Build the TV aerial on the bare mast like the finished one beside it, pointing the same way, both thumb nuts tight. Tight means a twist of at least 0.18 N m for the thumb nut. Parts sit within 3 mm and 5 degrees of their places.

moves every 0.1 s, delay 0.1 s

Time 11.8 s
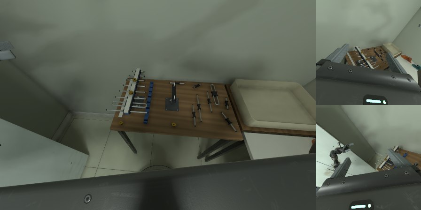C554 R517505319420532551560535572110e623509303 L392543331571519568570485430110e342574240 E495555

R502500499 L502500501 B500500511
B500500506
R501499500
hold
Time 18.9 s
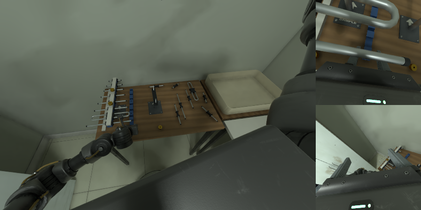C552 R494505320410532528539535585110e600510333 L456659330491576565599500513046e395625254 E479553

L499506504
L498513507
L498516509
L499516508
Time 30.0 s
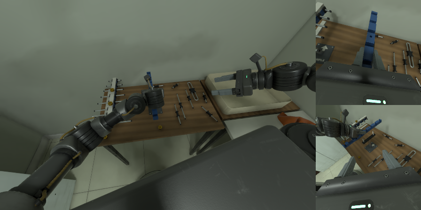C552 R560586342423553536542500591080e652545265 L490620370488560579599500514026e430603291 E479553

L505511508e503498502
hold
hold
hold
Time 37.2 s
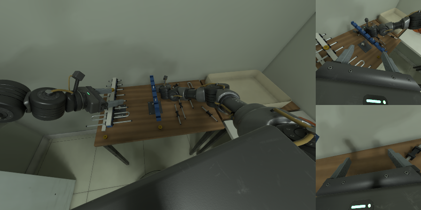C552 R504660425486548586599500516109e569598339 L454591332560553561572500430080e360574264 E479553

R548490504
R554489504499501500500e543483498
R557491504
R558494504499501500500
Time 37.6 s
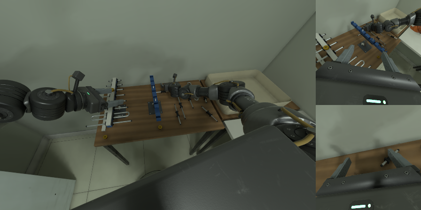C552 R523656426487549586599500515109e583593338 L453591332560553561571500430080e359574264 E479553

R558497504500502500500
R559497505
R558497506500502500500
R559496508500502500500
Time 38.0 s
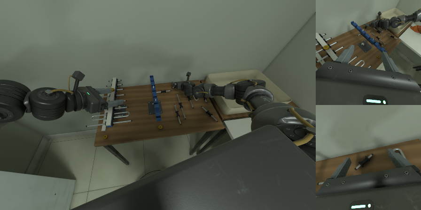C552 R547655428488549586599500513109e599588334 L454591332560553561571500430080e360574264 E479553

R558498511500502500500
R556501514
R550507518500501500500
R542511521
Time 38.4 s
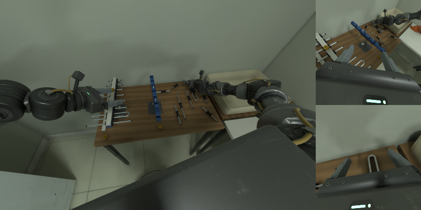C552 R570655433490549587599500511109e608585330 L453591332560553561572500430080e360574264 E479553

R528513522
R515513520
R504508512
hold
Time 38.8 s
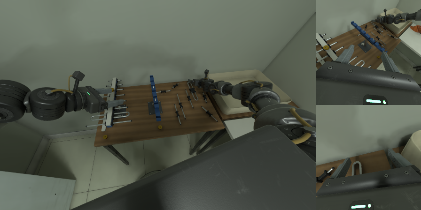C552 R580660441490549587599500511109e604588331 L453591332559553561572500430080e360574264 E479553

R500499500501501500500
hold
hold
hold
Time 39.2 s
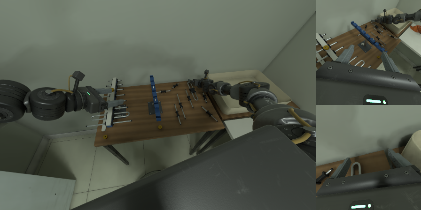C552 R580660441491548587599500510109e602589332 L453591332559553561572500430080e360574264 E479553

R487497492
R473493484501500500500
R462490476502500500500e510493498
R457489473502500500500
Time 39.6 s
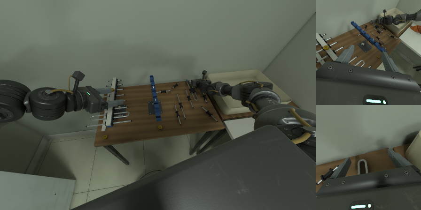C552 R573658437491548587600500510109e604588331 L453591332560553561571500430080e360574264 E479553

R453490471502499500500
R452492471502499500500
R453493470502500500500
R454494470
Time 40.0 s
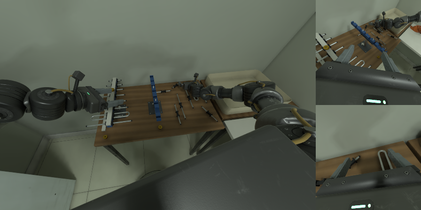C552 R555654425491545589599500510109e606587330 L454591332560553561572500430080e360574264 E479553

R455496468
R455498466499499500500
R455502466498499500500
R456506469497499500500e478510507
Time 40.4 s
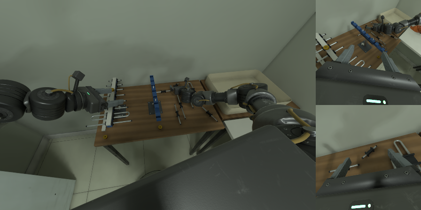C552 R536653412491545589599500511109e602591331 L454591332560553561572500430080e360574264 E479553

R460511479
R465512492498500500500
R475514504
R484513510
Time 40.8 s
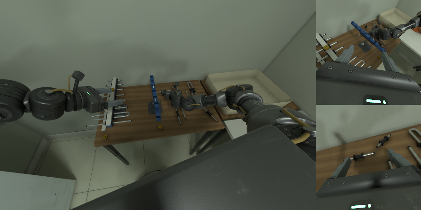C552 R521657405490548587599500511109e592595334 L454591332559553561572500430080e360574264 E479553

R493509508
hold
hold
hold
hold
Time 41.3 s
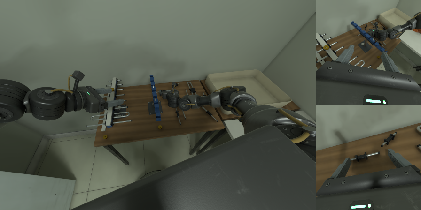C552 R518660408490548587599500511109e586598334 L454591332559553561572500430080e360574264 E479553

hold
R501500500
hold
hold
R500500500
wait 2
R500501504500497499500
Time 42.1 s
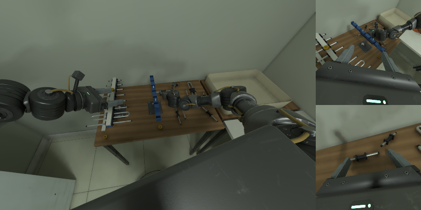C552 R518660408490548587599500511109e587598334 L454591332560553561572500430080e360574264 E479553

R500503508500494499500
R500505511
R499507512
R497508514
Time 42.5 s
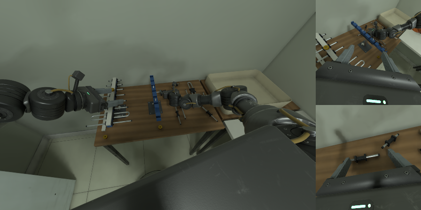C552 R518661411486548586599499516109e587597334 L453591332559553561572500430080e360574264 E479553

R498508515
R498507512
R499505508
hold
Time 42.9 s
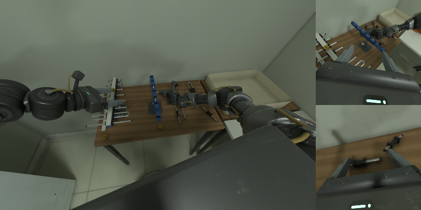C552 R517664416486549586599499516109e582599335 L454591332559553561572500430080e360574264 E479553

R500500501
hold
R499500500500499500460
R500500500500499500460
R500500500500500500460
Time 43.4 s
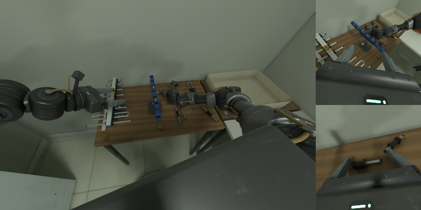C552 R517665417486549586599499516109e582599335 L454591332560553561572500430080e360574264 E479553

hold
R500500499500500500460
R500500500500500500460
R500500500500500500460
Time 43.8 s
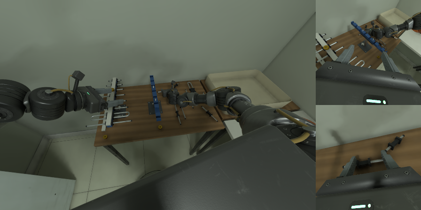C552 R517665417486549586599499517069e582599335 L454591332560553561572500430080e360574264 E479553

R500499500500500500460
R500499500500500500460
R500500500500500500490
R500500500500500500490
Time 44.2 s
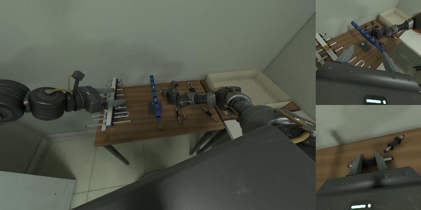C552 R517665418486549586599499517038e582599335 L454591332560553561572500430080e360574264 E479553

R500500499500500500490
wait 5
R501484500
R502468500501500500500
R504452499504500501500
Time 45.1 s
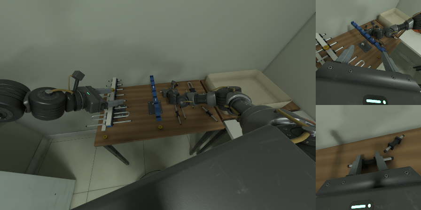C552 R517663417486549586599499517038e583598335 L454591332560553561572500430080e360574264 E479553

R505445496507500502500
R503442490508501502500
R498443485508501501500
R488448480504501500500
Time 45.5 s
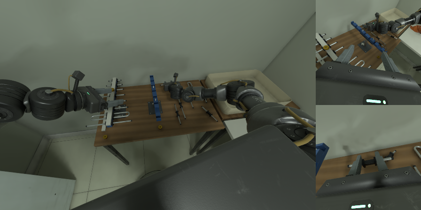C552 R518642415485542590599500516038e592590337 L453591332560553561571500430080e360574264 E479553

R478454477500501500500
R464466475496501500500
R455479474493501499500
R453493476493501499500
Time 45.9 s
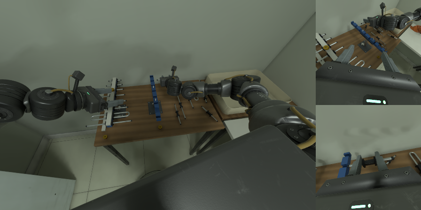C552 R510624406486540590599500515038e591586339 L453591332560553561572500430080e360574264 E479553

R456503478494500499500
R465511483
R477514490498500500500
R489510495
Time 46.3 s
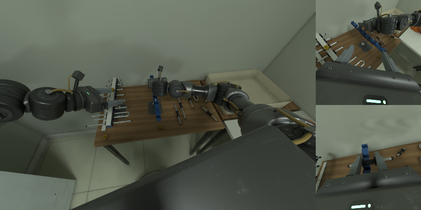C552 R493624398487548587599500515038e577596338 L454591332560553561572500430080e360574264 E479553

hold
hold
hold
R500500500
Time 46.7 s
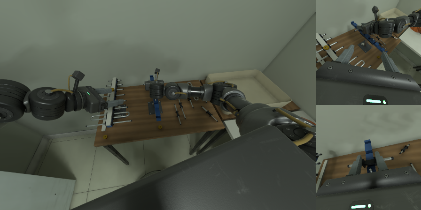C552 R490626396487549586599500514038e574596339 L454591332559553561572500430080e360574264 E479553

hold
R500501500499500500500
R500503500498500500500
R501505500
R501505500
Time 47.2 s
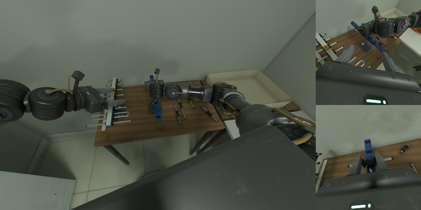C552 R490627396487550586599500515038e574597338 L454591332560553561572500430080e360574264 E479553

R501505500
R500506500
R500506500
R500506500
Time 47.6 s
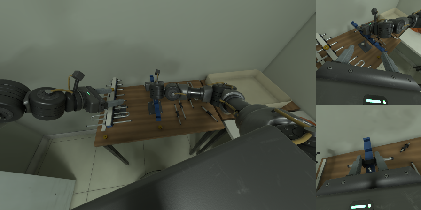C552 R490629397487550586599500514038e574597338 L454591332559553561572500430080e360574264 E479553

R500506500
R500505500
R500503500
hold
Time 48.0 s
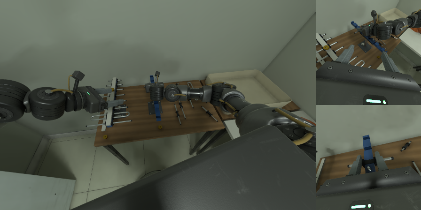C552 R490632397487550586599500515038e574596339 L454591332559553561572500430080e360574264 E479553

hold
R500501500500500499516
hold
hold
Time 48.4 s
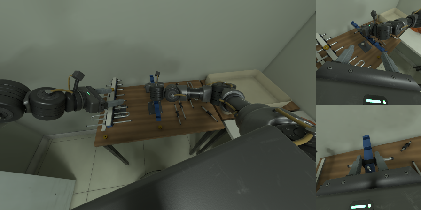C552 R490632397487550586599500515038e574596339 L454591332560553561572500430080e360574264 E479553

hold
hold
hold
hold
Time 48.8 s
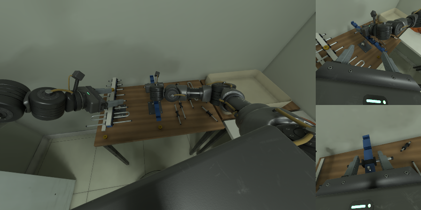C552 R490632397488550586599499515054e574596339 L454591332560553561572500430080e360574264 E479553

hold
R502490495
R506481489500500501474
R512478481
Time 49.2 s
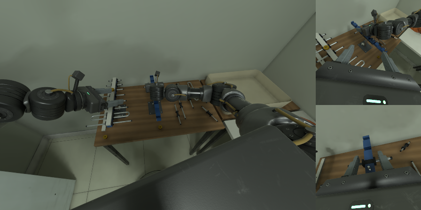C552 R491630395488550586599500515054e574596339 L454591332560553561572500430080e360574264 E479553

R518481473501500500500
R525488465503500500500
R529495460503500500500
R533504458503500500500e516449517
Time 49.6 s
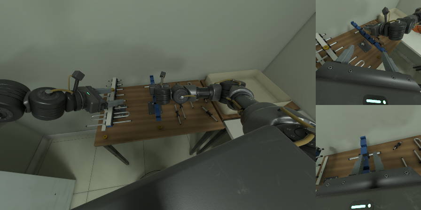C552 R499623384487548587599500515028e582592339 L453591332560553561571500430080e360574264 E479553

R536511458503501500500e507452516
R539519462502501500500e503464511
R538527464499500500500
R537532464493499499500
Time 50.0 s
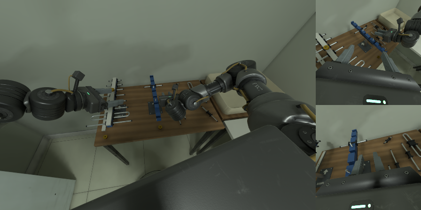C552 R513628367487544589599500515028e586574345 L454591332560552561572500430080e360574264 E479553

R536534464488499498500
R536536464488499498500
R534538465491500498500
R529539471494500498500e499517495
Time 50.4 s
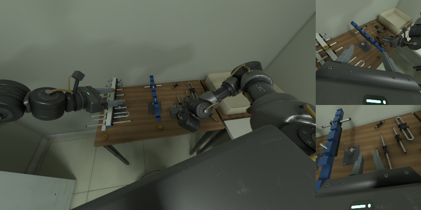C552 R527642353486556582599501517028e592574343 L453591332559553561571500430080e359574264 E479553

R524540479496500499500e495524493
R517535489
R510527497
R504515501
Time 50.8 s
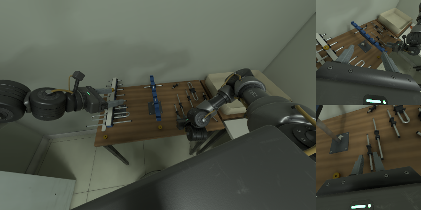C552 R536657345486560579599501517028e589582341 L454591332559553561572500430080e360574264 E479553

R501506501499501499500
hold
hold
hold
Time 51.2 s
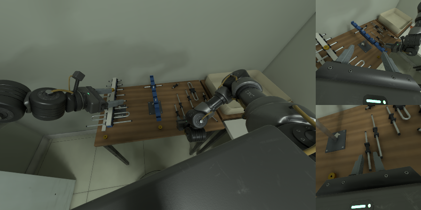C552 R536659345487560579599500516028e587583342 L454591332560553561572500430080e360574264 E480553

hold
R498502501500501500500
R496505502500503500500
R496509504
